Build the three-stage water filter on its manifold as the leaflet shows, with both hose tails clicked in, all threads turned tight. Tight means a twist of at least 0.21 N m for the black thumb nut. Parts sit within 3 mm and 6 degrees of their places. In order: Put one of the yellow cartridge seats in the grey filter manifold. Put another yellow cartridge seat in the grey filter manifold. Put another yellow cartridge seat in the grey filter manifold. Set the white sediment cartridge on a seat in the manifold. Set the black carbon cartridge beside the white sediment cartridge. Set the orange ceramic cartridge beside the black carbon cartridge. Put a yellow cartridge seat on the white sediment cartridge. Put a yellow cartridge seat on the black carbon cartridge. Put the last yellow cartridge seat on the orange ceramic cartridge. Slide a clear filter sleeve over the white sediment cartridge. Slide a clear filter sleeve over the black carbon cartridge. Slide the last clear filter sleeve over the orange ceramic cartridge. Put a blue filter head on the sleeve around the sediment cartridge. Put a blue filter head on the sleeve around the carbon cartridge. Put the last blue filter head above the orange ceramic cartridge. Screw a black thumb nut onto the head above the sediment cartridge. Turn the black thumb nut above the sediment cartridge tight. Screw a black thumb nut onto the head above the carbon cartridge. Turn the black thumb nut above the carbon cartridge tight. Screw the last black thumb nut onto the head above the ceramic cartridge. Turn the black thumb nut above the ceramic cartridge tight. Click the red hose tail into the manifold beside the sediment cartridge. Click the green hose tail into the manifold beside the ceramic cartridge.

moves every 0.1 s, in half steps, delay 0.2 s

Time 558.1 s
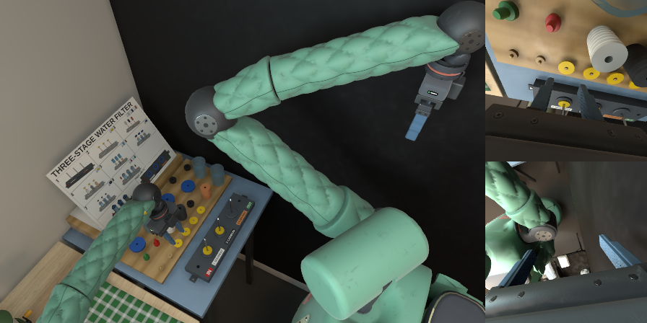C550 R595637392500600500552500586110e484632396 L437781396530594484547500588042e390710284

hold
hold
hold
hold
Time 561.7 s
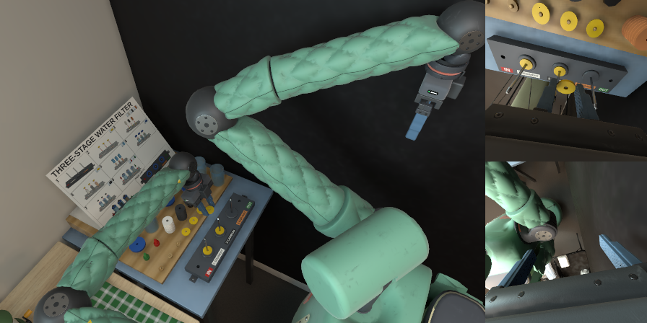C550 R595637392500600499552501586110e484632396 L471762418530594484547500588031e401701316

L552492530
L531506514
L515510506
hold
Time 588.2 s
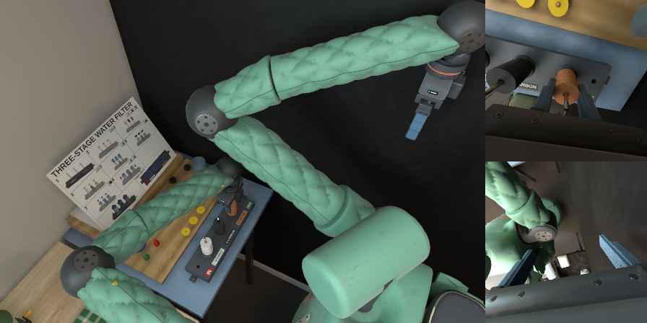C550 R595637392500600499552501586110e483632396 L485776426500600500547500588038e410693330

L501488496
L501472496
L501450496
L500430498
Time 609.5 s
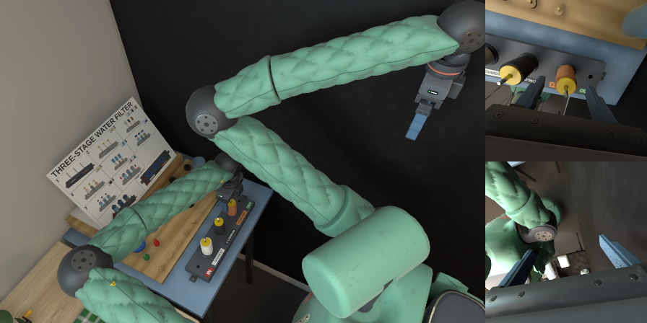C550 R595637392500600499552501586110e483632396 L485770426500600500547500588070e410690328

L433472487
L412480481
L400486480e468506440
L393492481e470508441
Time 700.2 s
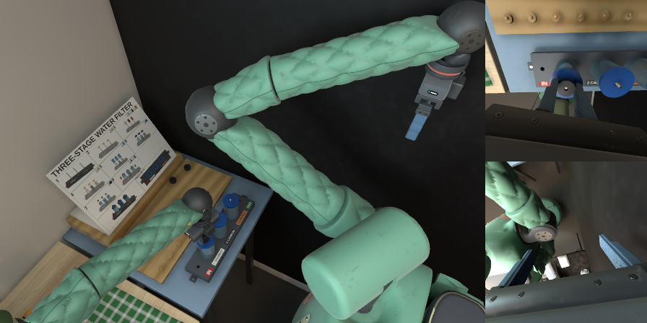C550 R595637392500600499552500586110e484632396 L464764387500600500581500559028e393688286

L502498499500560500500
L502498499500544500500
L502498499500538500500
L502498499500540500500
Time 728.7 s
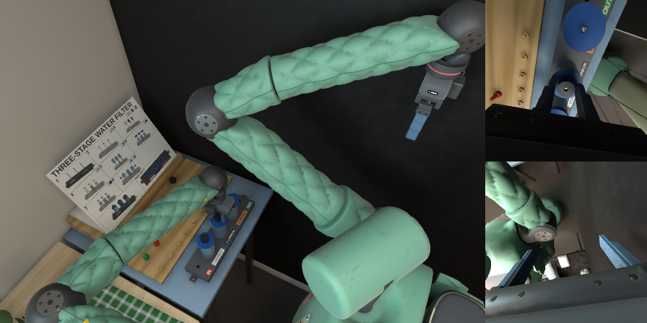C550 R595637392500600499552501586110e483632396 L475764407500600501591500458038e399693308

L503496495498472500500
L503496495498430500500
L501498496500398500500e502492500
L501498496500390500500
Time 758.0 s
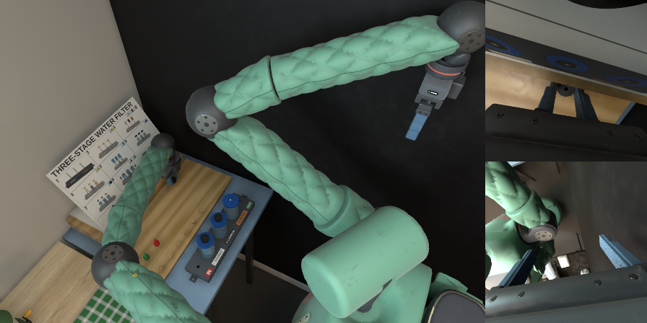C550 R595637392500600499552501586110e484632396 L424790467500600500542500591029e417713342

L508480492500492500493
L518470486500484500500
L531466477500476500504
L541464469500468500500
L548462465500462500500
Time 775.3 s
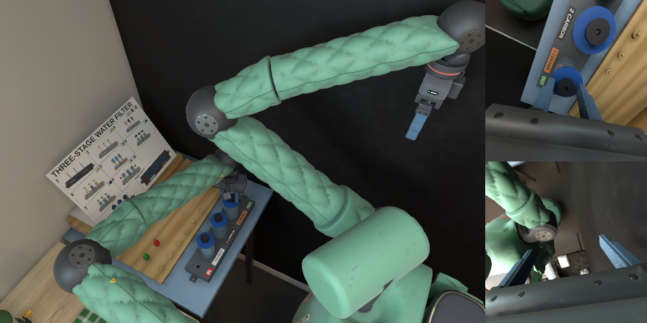C550 R595637392500600499552501586110e484632396 L485763426500600500400500506039e413680328

L501498496500388500500
L501498496500388500500e514472503
L500496498500388500500
L502496499500388500500
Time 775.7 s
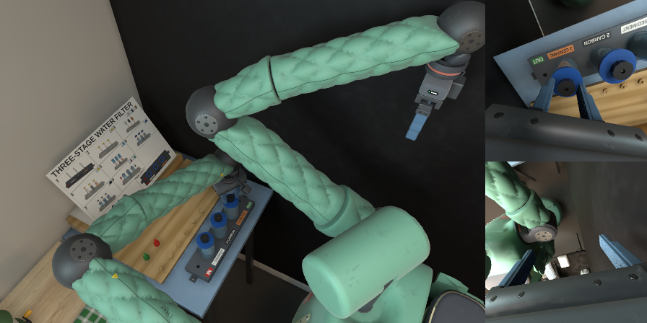C550 R595637392500600499552501586110e483632396 L485764426500600500425500434039e415673328

L501496496500388500500
L501496496500390500500
L499496498500398500500
L500498498500436500500
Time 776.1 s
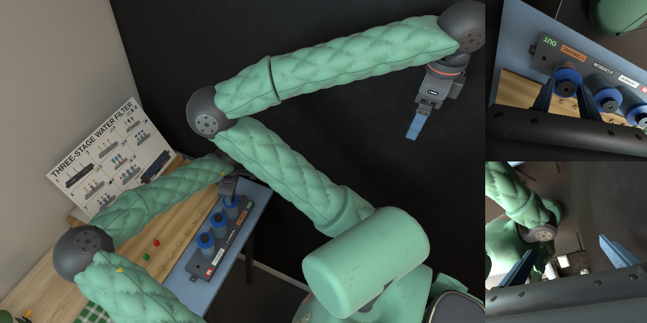C550 R595637392500600499552501586110e484632396 L485763426500600500494500400039e419665328

hold
hold
L501498496500500500484
hold
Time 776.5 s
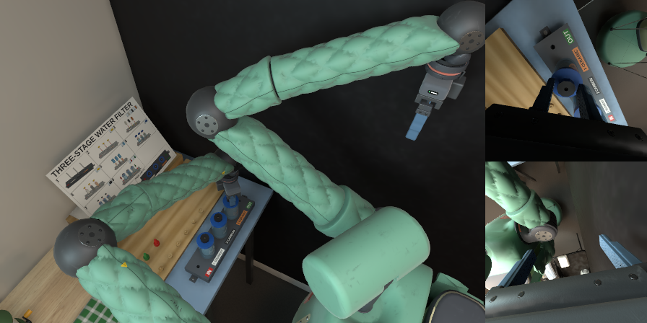C550 R595637392500600499552501586110e483633396 L485763426500600500532500405039e420662329

hold
hold
hold
L500496498500528500493
L501496496500570500504
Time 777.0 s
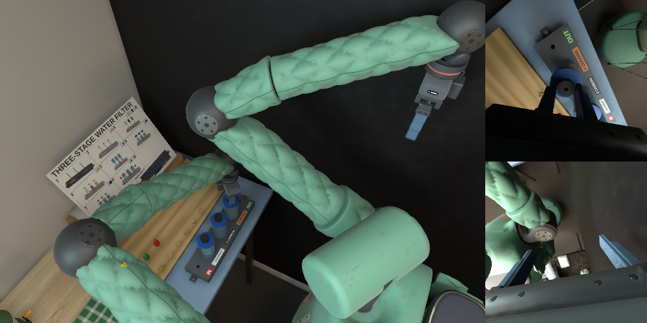C550 R595637392500600499552501586110e484632396 L485764426500600500532500405029e420662329

L501496496500600500500e478544498
L501496496500610500500
L500496498500612500500
L500496498500612500500
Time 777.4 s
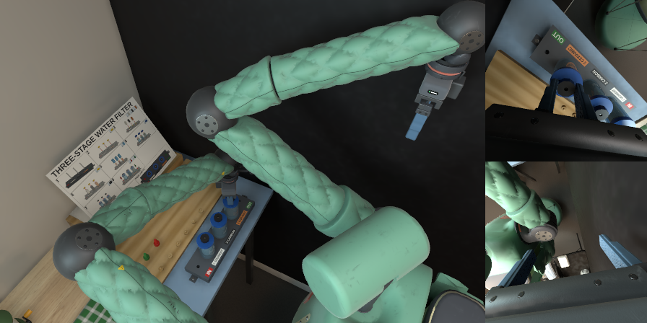C550 R595637392500600499552501586110e483632396 L485764426500600500482500402029e417668328

L502496499500612500500
L502496499500612500500e485540500
L502496499500610498500
L501496496500614498500
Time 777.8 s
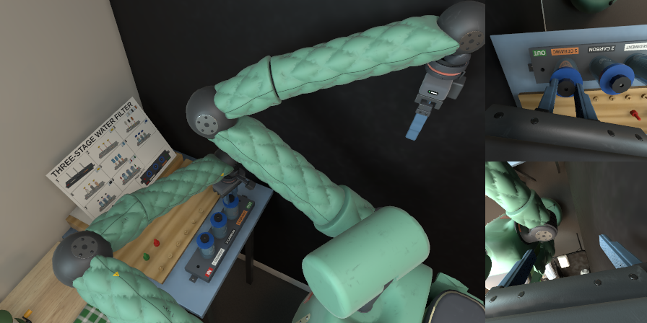C550 R595637392500600499552501586110e484632396 L485764426500600500418500443029e414676328

L501496496500612500500
L501496496500614500500
L502496499500612498500e490534499
L502496499500612498500
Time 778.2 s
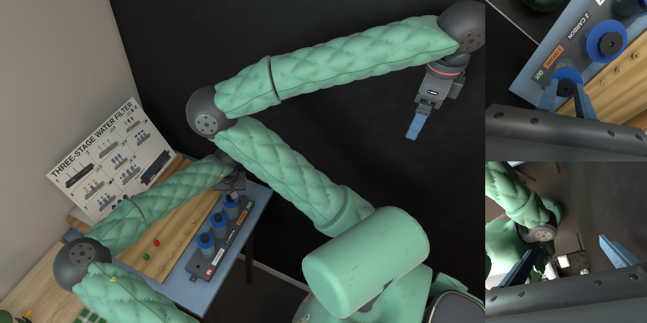C550 R595637392500600499552501586110e484632396 L485764426500600500402500518029e412682328

L502496499500612498500
L501496496500612500500
L501496496500612500500
L501496496500612500500
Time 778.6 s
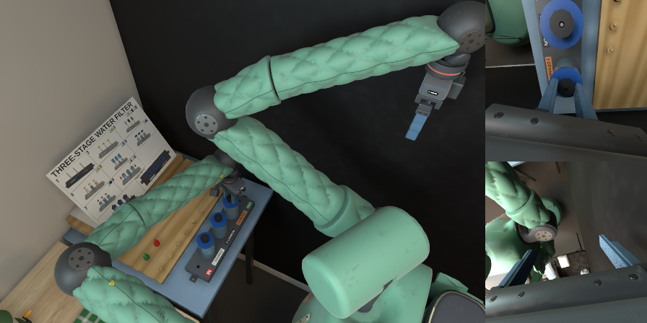C550 R595637392500600499552501586110e484632396 L485764426500600500443500582029e410688328

L503496497500614500500e496526501
L503496497500610500500
L503496497500610500500
L501496496498612500500
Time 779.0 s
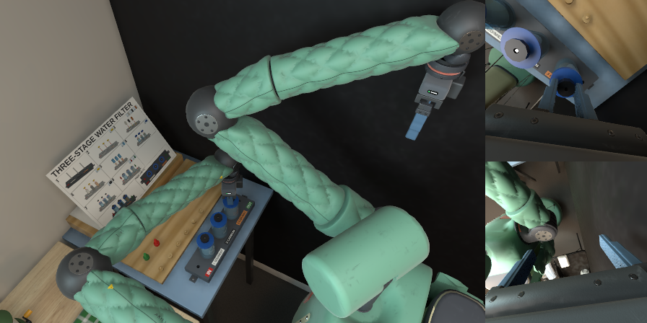C550 R595637392500600499552501586110e484632396 L485764426500600500519500598029e409692328

L501496496498614500500
L501496496500612500500e498522501
L501496496500612500500
L501496496500612500500
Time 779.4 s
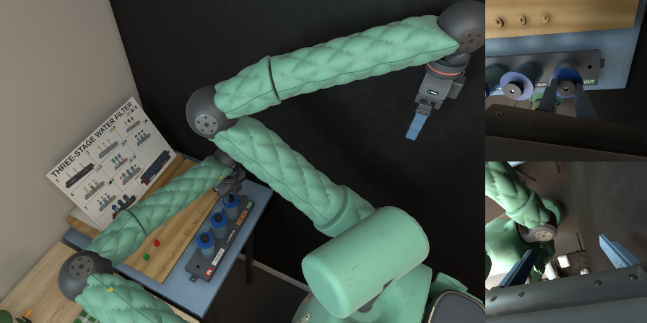C550 R595637392500600499552501586110e484632396 L485764426500600500583500556029e409696328

L501496496500612500500
L501496496500610500500
L501496496500584500500
L501496496500544500500
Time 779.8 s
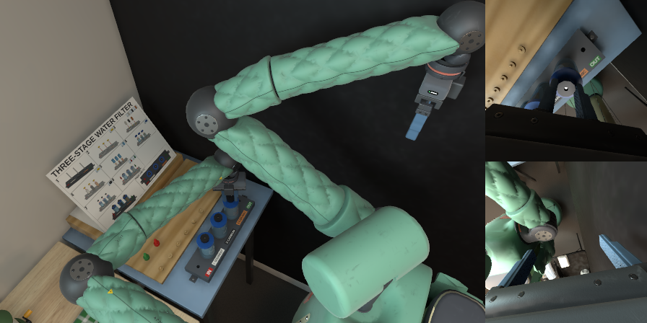C550 R595637392500600499552501586110e484632396 L485764426500600500598500481029e408700327

hold
hold
L501496496500498500510
hold
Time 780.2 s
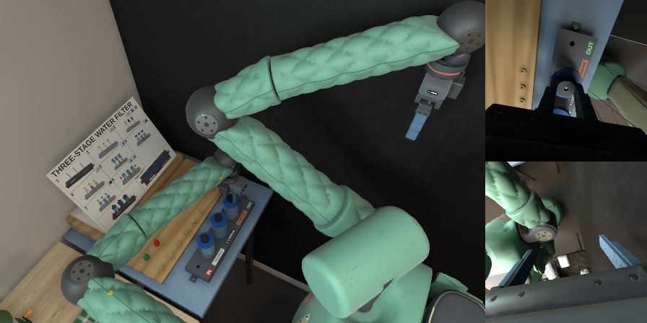C550 R595637392500600499552501586110e484632396 L485764426500600500589500454029e408701328

hold
hold
hold
L502498499500472500500e500496500
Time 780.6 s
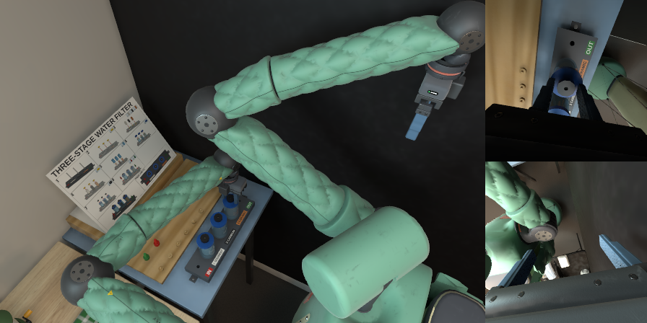C550 R595637392500600499552501586110e484632396 L485764426500600500589500454039e408700327

L502498499500430500500
L500496498500400500500
L500496498500390500500
L500496498500390500500
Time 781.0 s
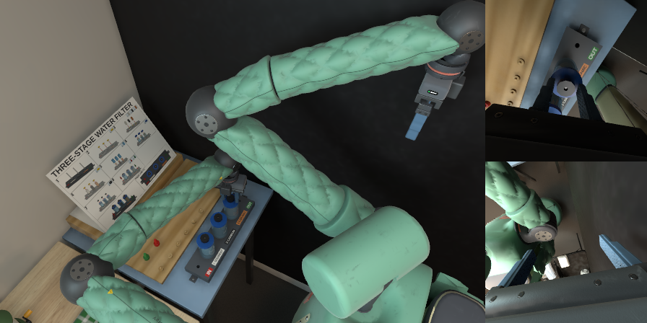C550 R595637392500600499552501586110e483632396 L485764426500600500600500494039e408698328

L501498496500388500500e500488498
L501498496500390500500
L501496496500388500500
L502496499500388500500
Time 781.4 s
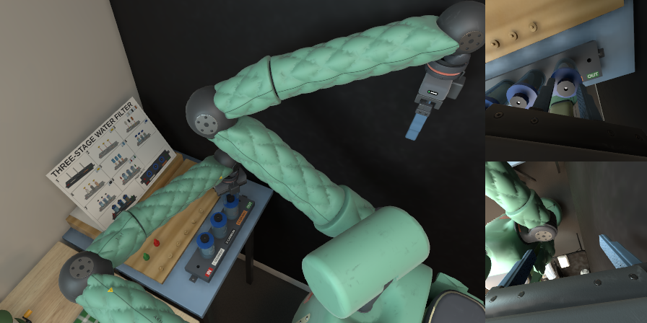C550 R595637392500600499552501586110e483632396 L485764426500600500576500565039e409695328

L500496498500386500500e504484501
L500496498500388500500
L501496496500390500500
L501496496502390500500
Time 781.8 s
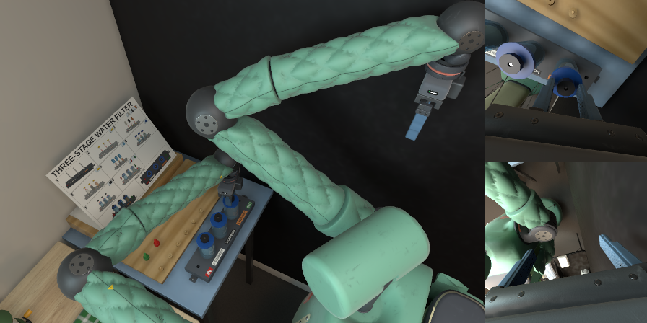C550 R595637392500600499552501586110e484632396 L485764426500600499506501600039e410691328

L501496496502388500500
L500498498500390500500e506480501
L500498498500388500500
L500496498500390500500
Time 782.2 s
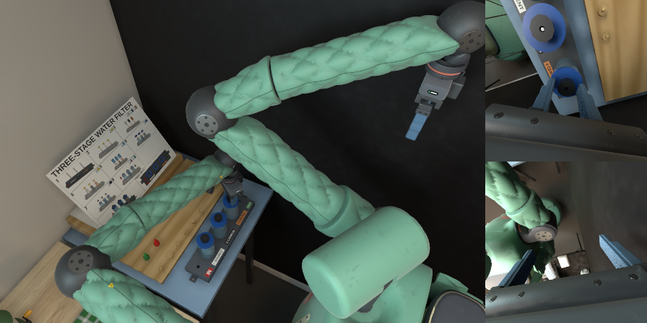C550 R595637392500600499552501586110e484632396 L485764426500600500434500575039e411686328

L501496496500390500500
L501498496500388500500
L501496496500388500500
L500496498500388500500e510474502
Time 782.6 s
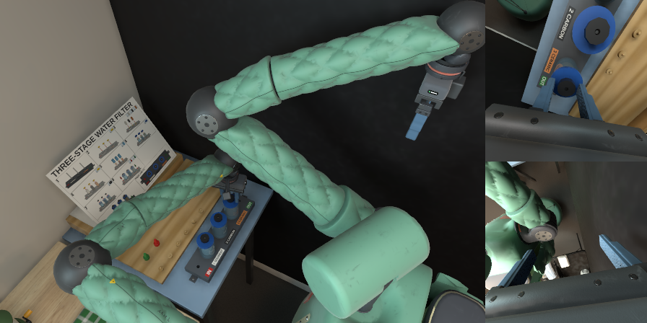C550 R595637392500600499552501586110e484632396 L485764426500600500400500507039e412681328

L500496498500388500500
L501496496500388500500
L501498496500388500500
L500498498500390502500
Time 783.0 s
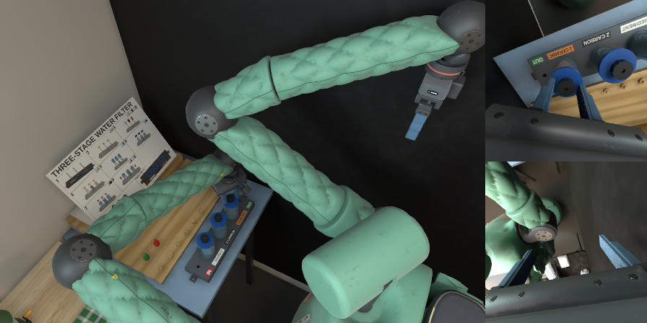C550 R595637392500600499552501586110e484632396 L485764426500600500425500434039e414674328

L502496499500388500500
L500496498500388500500
L501496496500390500500e519464505
L501496496500416500500
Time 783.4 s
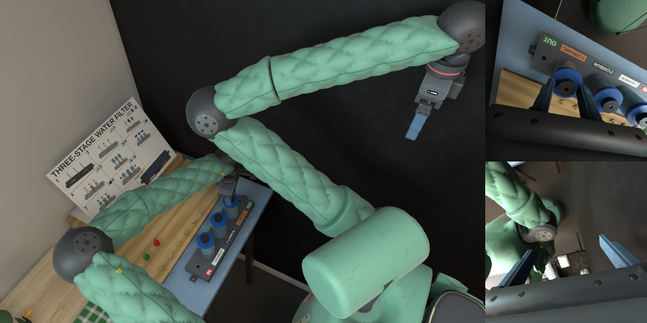C550 R595637392500600499552501586110e484633396 L485764426500600500493500400039e418667328

L501496496500458500500
L501498496500488500500
hold
L500498498
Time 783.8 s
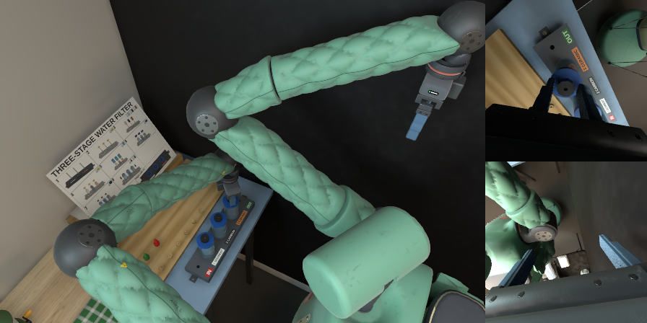C550 R595637392500600499552501586110e483633396 L485764426500600500531500405039e420662329

L500498498500500500484
hold
hold
hold
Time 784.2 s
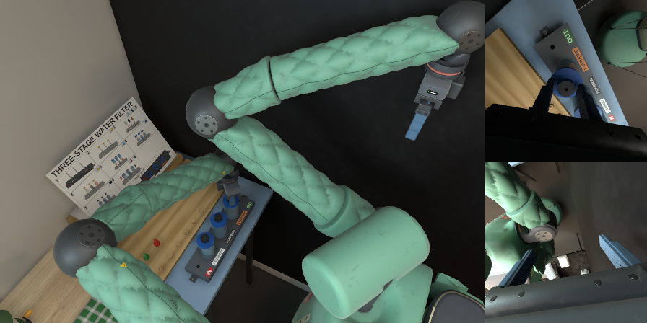C550 R595637392500600499552501586110e483632396 L485764426500600500531500405029e420662329

hold
L501496496502528500493
L500496498502570500504
L500496498502600500500
L500496498500612500500
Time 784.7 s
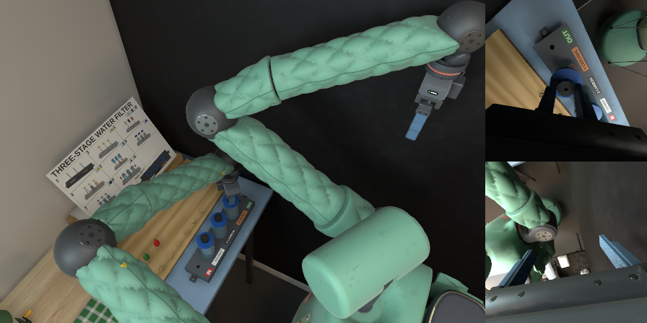C550 R595637392500600499552501586110e483632396 L485764426500600500519500402028e419665329

L500496498500614500500
L500496498500610498500
L500496498500612498500
L500496498500610500500e485542500
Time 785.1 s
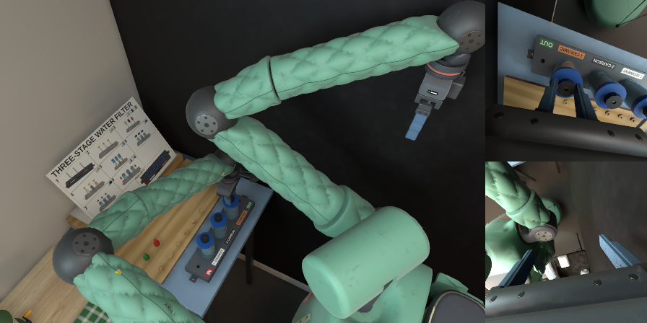C550 R595637392500600499552501586110e484632396 L485764426500600500445500417029e415673328

L500496498502610500500
L502496499502612499500
L500496498500612498500e490534499
L500496498500612498500
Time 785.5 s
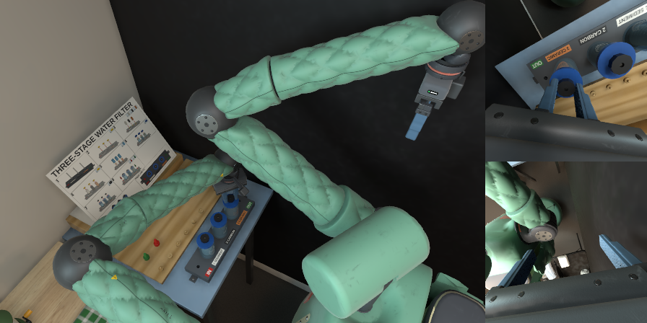C550 R595637392500600499552501586110e483632396 L485764426500600500402500480028e412680328

L500496498500614500500
L502496499500614500500
L502496499500594498500
L502496499500564498500
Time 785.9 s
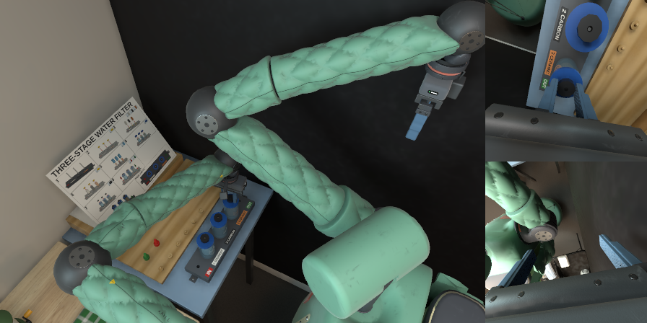C550 R595637392500600499552501586110e484632396 L485764426500600500417500556028e411686328

L502496499500544498500
L500496498500538500500
L503496497500536500500
L503496497500538500500
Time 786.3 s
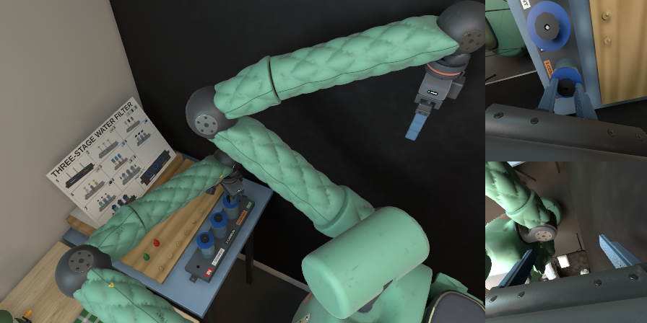C550 R595637392500600499552501586110e484632396 L485764426500600500449500586028e410689328

L503496497500556500500
L503496497500584500500e496522501
L503496497500602500500
L503496497500608500500
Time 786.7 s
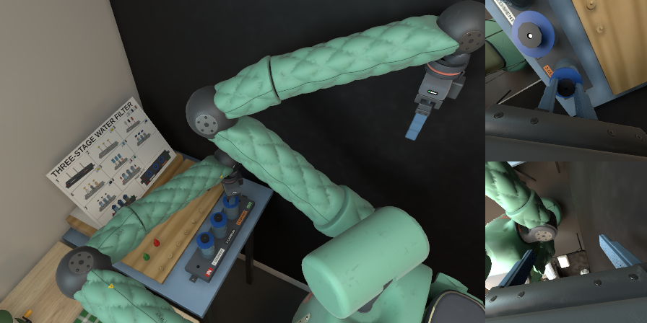C550 R595637392500600499552501586110e484632396 L485764426500600500482500598028e410691328

L503496497500612500500e498522501
L503496497500612500500
L501496496500612500500
L501496496498612500500
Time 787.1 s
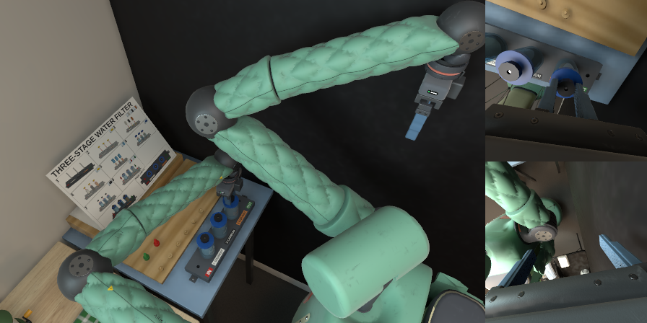C550 R595637392500600499552501586110e484632396 L485764426500600500555500584028e409694328

L501496496498610500500
L501496496500610500500e496520499
L501496496500610500500
L501496496500612500500
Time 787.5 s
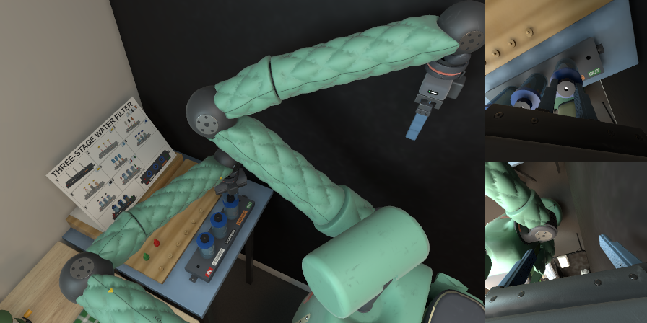C550 R595637392500600499552501586110e484632396 L485764426500600500598500520028e408698328

L501496496500582500500
L501496496500542500500
hold
hold
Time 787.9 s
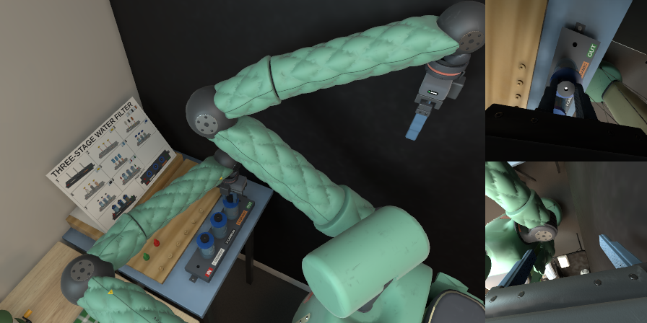C550 R595637392500600499552501586110e483632396 L485764426500600500590500455028e408700328

L501496496500500500510
hold
hold
hold
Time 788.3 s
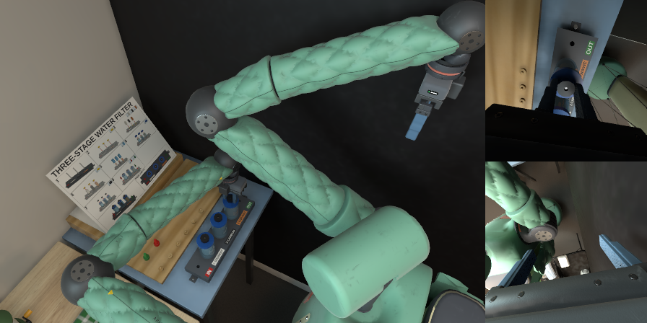C550 R595637392500600499552501586110e483632396 L485764426500600500589500454034e408700328

L500498498500498500500
L500498498500472500500
L502498499500430500500
L502496499500400500500e502490500
